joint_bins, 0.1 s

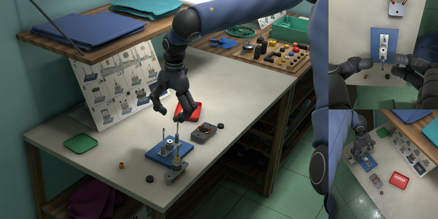R joints 8 133 -7 119 -68 37 -22, 491 -607 154, 0 0 -100, -80 61 0, 38, tips 0 -32 159, 15 28 160, -15 28 160. Torso joints 371. Base. Camera 592 629 904, -5 -86 -50, -100 4 3

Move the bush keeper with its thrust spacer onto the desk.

127 126 127 129 129 126 129 62 128 128 128 128 128 128 128 128 128 128 128 128 128
